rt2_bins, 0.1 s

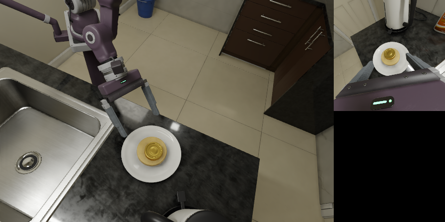R 589 78 128, 65 25 -72, 35 -94 0, 110. Camera 857 -11 612, -48 31 -82, 36 92 14

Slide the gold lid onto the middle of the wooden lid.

0 124 126 132 127 129 129 0
